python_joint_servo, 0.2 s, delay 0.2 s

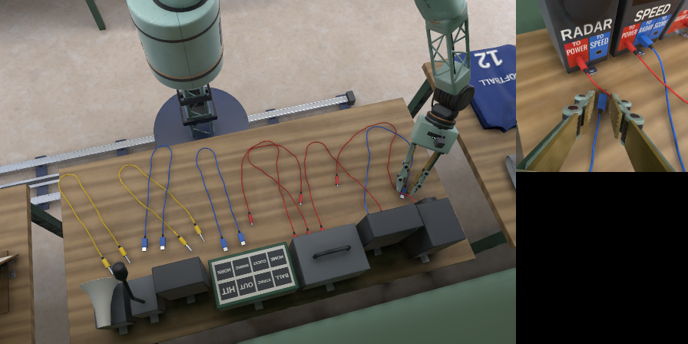R joints 36 73 78 119 -47 -41, 636 -708 30, -37 -53 -77, -82 57 0, 29. Torso joints 286. Base. Camera -7 -1044 1302, 12 37 -92, 97 -25 2
arm.servo_j([0.629, 1.277, 1.358, 2.085, -0.827, -0.717])
arm.gripper.move(0.029)
torso.move(0.286)
base.move(0.000, 0.000, 0.000)

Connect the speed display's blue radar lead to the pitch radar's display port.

arm.servo_j([0.629, 1.278, 1.355, 2.087, -0.827, -0.719])
arm.gripper.move(0.000)
base.move(0.000, 0.000, -0.001)
